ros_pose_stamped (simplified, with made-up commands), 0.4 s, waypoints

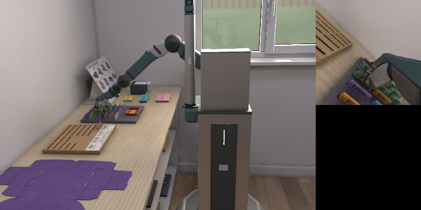R 50 706 52, 0 17 -98, 1 98 17, 0, tips 15 39 124, 24 53 126, 7 54 125. Base. Camera -1774 94 698, 94 14 -31, 13 -99 -4
pose: {position: {x: 0.0503, y: 0.7063, z: 0.0523}, orientation: {x: 0.004, y: 0.996, z: 0.088, w: 0.000}}
gripper: {position: 0.0000}
thumb: {thumb_x: 0.0152, thumb_y: 0.0387, thumb_z: 0.1237}
index: {index_x: 0.0240, index_y: 0.0526, index_z: 0.1257}
middle: {middle_x: 0.0066, middle_y: 0.0537, middle_z: 0.1248}
base: {forward: 0.0000, left: 0.0000, turn_left: 0.000}

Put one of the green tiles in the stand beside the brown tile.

pose: {position: {x: 0.0920, y: 0.6947, z: 0.0937}, orientation: {x: -0.005, y: 0.998, z: 0.052, w: 0.033}}
gripper: {position: 0.0003}
thumb: {thumb_x: 0.0163, thumb_y: 0.0449, thumb_z: 0.1222}
index: {index_x: 0.0231, index_y: 0.0489, index_z: 0.1238}
middle: {middle_x: 0.0056, middle_y: 0.0509, middle_z: 0.1239}
base: {forward: -0.0004, left: 0.0000, turn_left: 0.000}
